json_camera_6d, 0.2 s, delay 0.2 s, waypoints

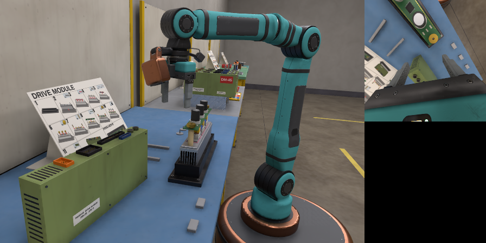R -20 -63 820, -4 96 28, 74 22 -63, 84. Camera 433, 4 -96 -28
{"arm": {"position": [-0.020, -0.063, 0.820], "rotation": [0.670, -0.184, 0.719, 0.741, 0.222, -0.634], "gripper": 0.084}}

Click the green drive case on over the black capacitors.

{"arm": {"position": [-0.106, -0.040, 0.740], "rotation": [0.563, -0.214, 0.799, 0.825, 0.198, -0.529], "gripper": 0.084}}
